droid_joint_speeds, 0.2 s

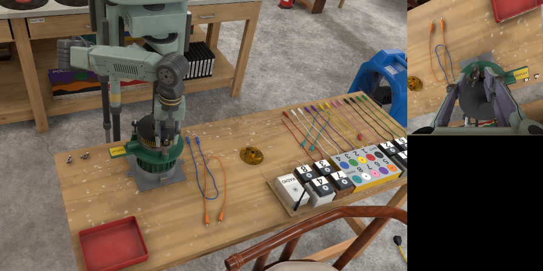R joints 75 109 -67 109 -64 104 61, 627 -112 219, 0 0 -100, -34 -94 0, 38. Torso joints 614. Base. Camera 1357 -430 998, -62 38 -69, 41 90 13

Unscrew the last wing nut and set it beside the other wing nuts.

[0.29, -0.05, 0.19, 0.28, 0.10, 0.05, -0.06, 0.69, 0.000, 0.000, 0.000, 0.00]
